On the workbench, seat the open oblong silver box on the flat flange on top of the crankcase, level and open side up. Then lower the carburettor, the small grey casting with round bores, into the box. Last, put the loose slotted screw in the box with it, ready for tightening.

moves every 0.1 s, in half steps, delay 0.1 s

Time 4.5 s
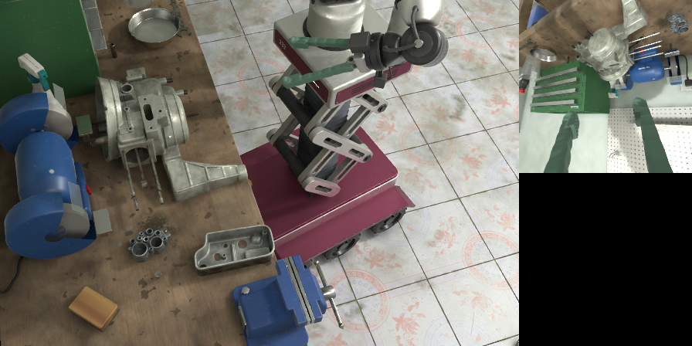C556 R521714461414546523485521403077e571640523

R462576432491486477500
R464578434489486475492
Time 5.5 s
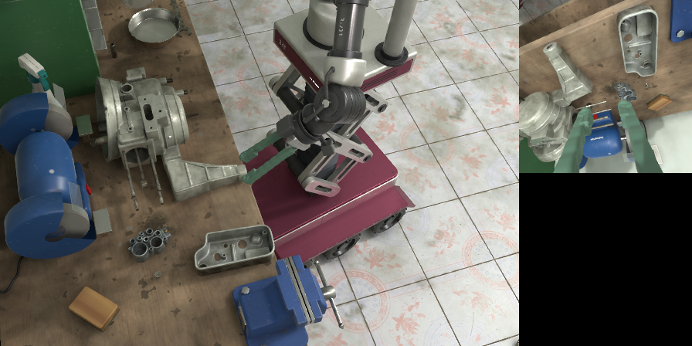C556 R501759427439579496513504401037e556653501

R480596458488486477500
R484600460491486477500
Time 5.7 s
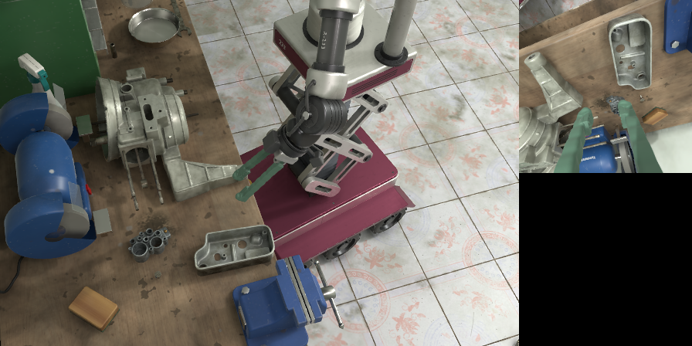C556 R498770422446583490517499401037e551657497

R487590469491488480500
R492574478491490482497
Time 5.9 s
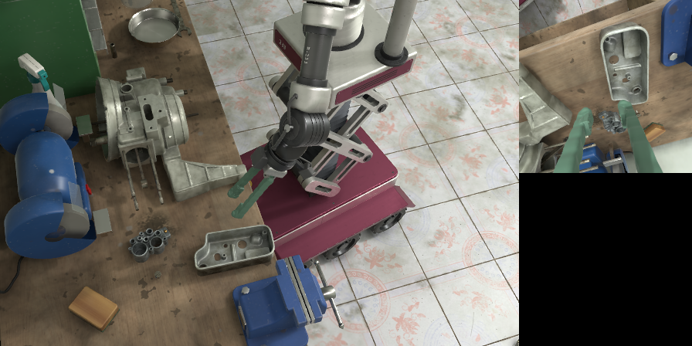C556 R496781417453587485521495402037e545661493

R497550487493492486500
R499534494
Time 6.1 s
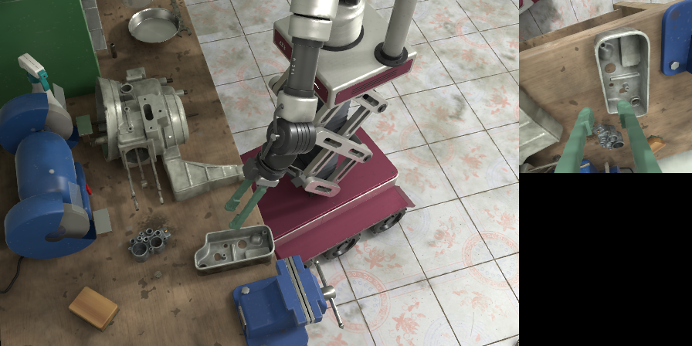C556 R495788415459589482524491403034e541665490

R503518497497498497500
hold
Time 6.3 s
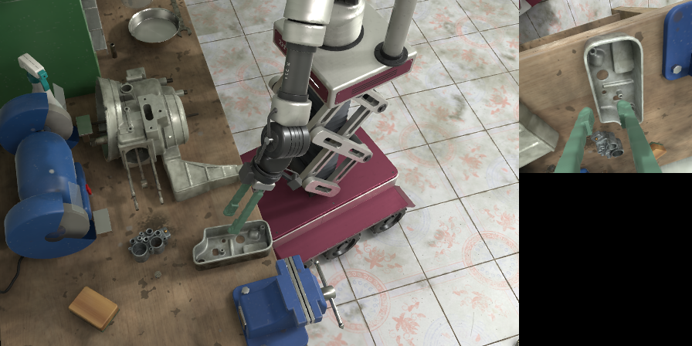C556 R494791414461590480525489404034e538668489

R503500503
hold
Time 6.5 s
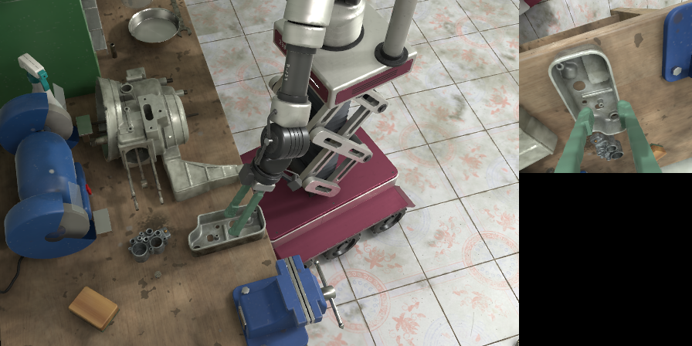C556 R495791414461590479525489404034e538668489

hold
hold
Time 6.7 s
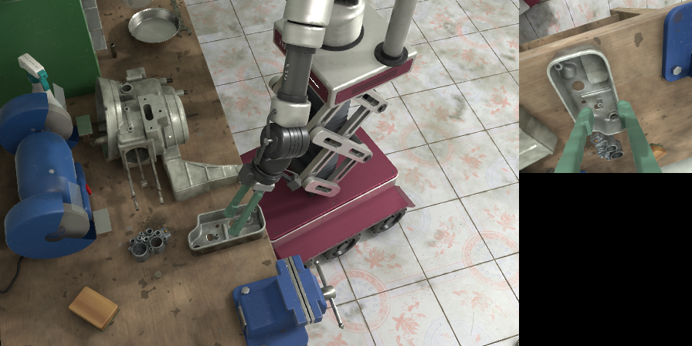C556 R494791414461590479525489404034e538668489

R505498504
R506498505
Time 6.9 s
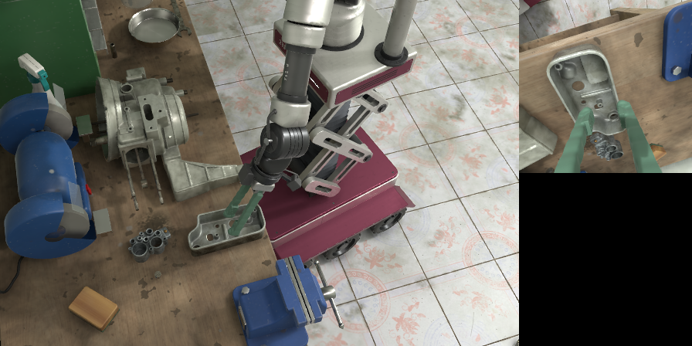C556 R495791414461590479525489404034e538668489

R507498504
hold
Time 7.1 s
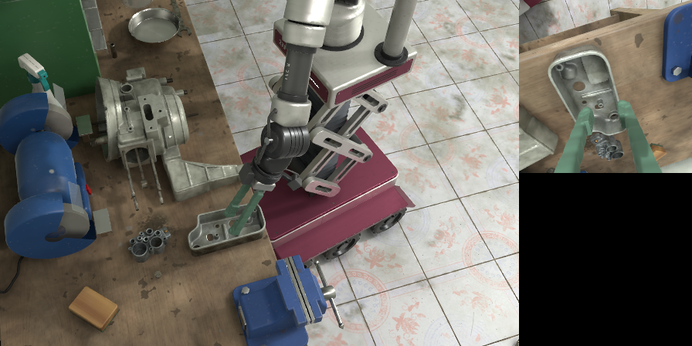C556 R495791414461590479525489404034e538668489

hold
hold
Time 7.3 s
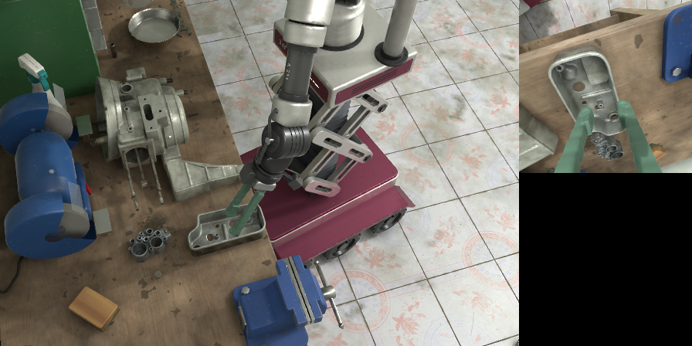C556 R495791414461590479525489404034e538668489

R497500513500498500500
R490500528501494498500
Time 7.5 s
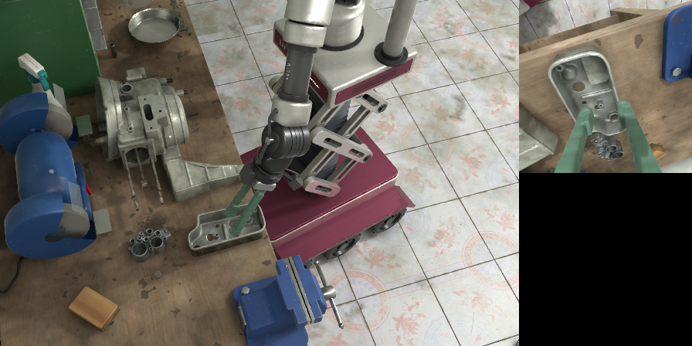C556 R495791414461590479525489404034e538668489

R480500543500492497500
R475506552500492497500
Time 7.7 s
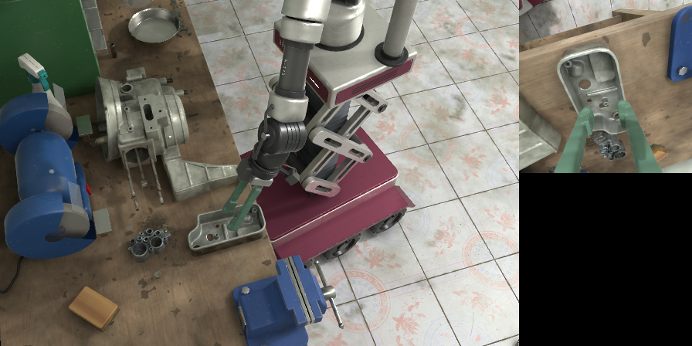C556 R493791418462590479527489404034e537666490

R482524547501492498500
R490542534501492498500e473534480
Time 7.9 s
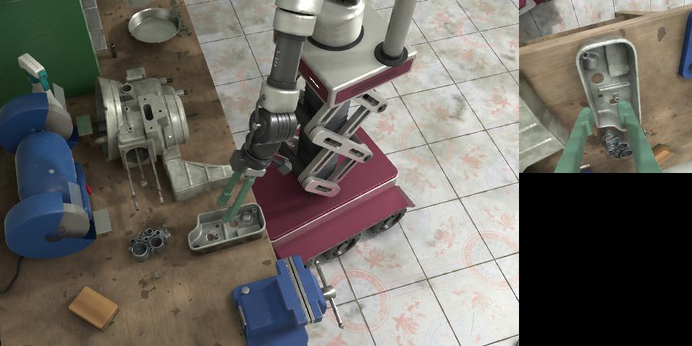C556 R490792424464590477530488405034e535664493

R496548517e481544466
R502548510e480548465
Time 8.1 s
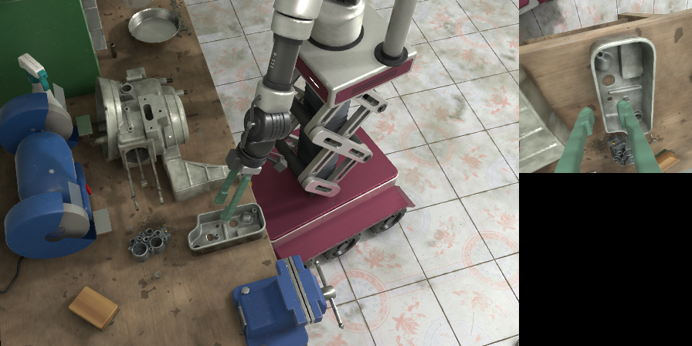C556 R488798426465591477533488406034e536665492

R505534504
R505522504
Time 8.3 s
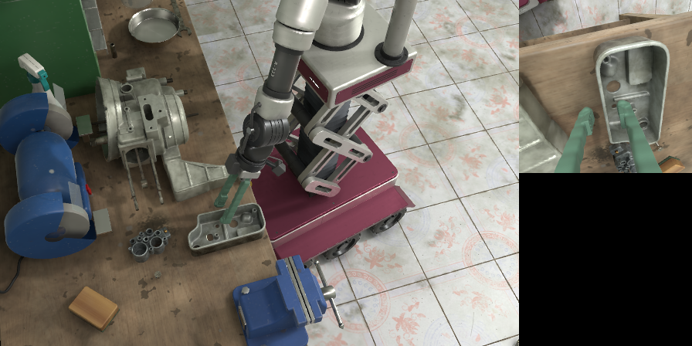C556 R489803427465591477533488406034e537668489

R503508503
hold
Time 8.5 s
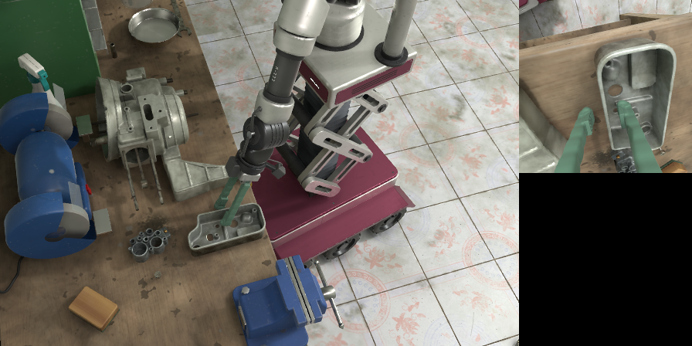C556 R488804427465591477532488406034e538670487

hold
R505500504500498500466
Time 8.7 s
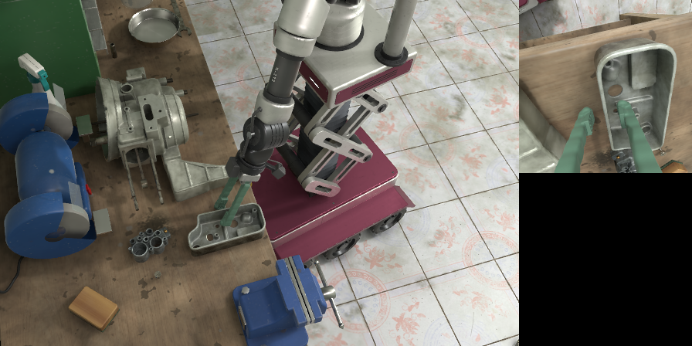C556 R488804426465591477532488406034e538670487

hold
hold
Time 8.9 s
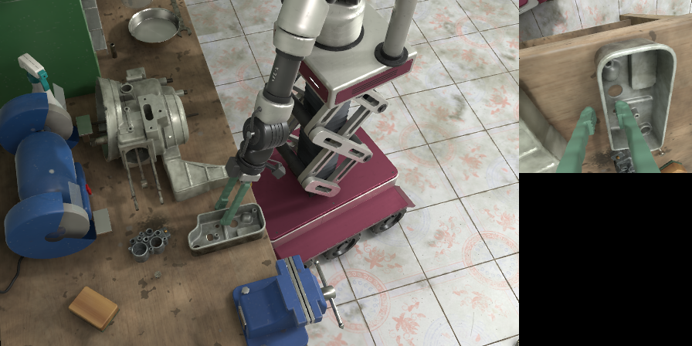C556 R488804426466591477533488406017e538670487

hold
R505500504500500503500
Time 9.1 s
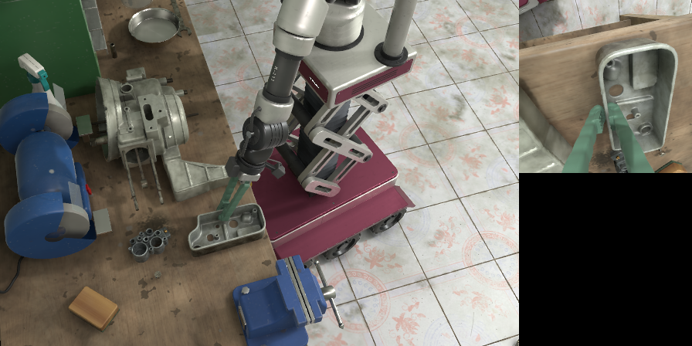C556 R488804427466591477533488406002e538670487

hold
hold
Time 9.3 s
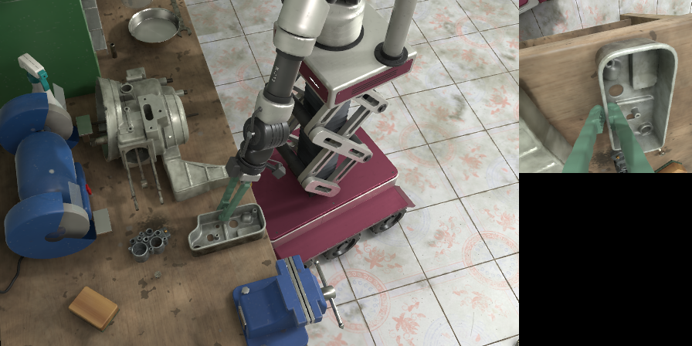C556 R488804427465591477533489406002e539670487

R503502503
hold
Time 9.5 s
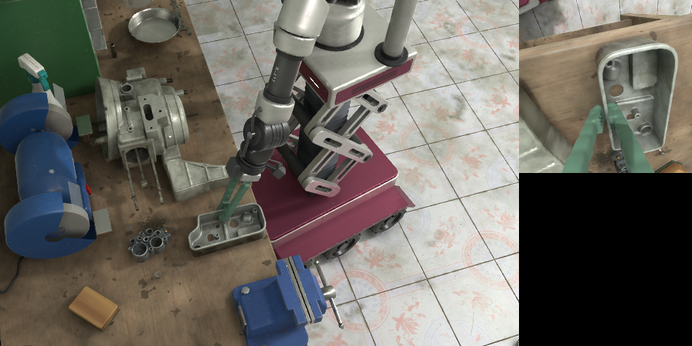C556 R489804427465591477533489406002e538670487

hold
R503482503
